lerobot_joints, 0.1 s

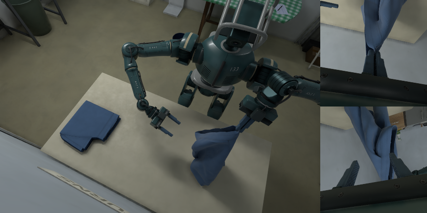R joints 97 58 -115 103 0 37 -102, 472 -101 1048, 13 96 -26, -99 13 1, 70. L joints 137 37 -95 94 109 -89 -126, 469 135 1308, 47 -13 -87, 10 99 -10, 3. Torso joints 416. Base. Camera 822 -65 1915, -44 -16 -88, -41 91 4
{"right_j1.pos": 97.0, "right_j2.pos": 58.0, "right_j3.pos": -115.3, "right_j4.pos": 102.9, "right_j5.pos": 0.1, "right_j6.pos": 36.6, "right_j7.pos": -102.3, "right_grip.pos": 64, "left_j1.pos": 136.7, "left_j2.pos": 37.4, "left_j3.pos": -95.3, "left_j4.pos": 94.2, "left_j5.pos": 109.4, "left_j6.pos": -88.6, "left_j7.pos": -125.5, "left_grip.pos": 3, "t1.pos": 416.2, "forward.pos": 0.0, "left.pos": 0.0, "turn_left.pos": 0.0}

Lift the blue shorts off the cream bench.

{"right_j1.pos": 97.0, "right_j2.pos": 58.0, "right_j3.pos": -115.3, "right_j4.pos": 103.0, "right_j5.pos": 0.1, "right_j6.pos": 36.6, "right_j7.pos": -102.3, "right_grip.pos": 64, "left_j1.pos": 136.8, "left_j2.pos": 37.4, "left_j3.pos": -95.2, "left_j4.pos": 94.2, "left_j5.pos": 109.4, "left_j6.pos": -88.7, "left_j7.pos": -125.5, "left_grip.pos": 2, "t1.pos": 416.2, "forward.pos": -0.2, "left.pos": 0.1, "turn_left.pos": 0.0}
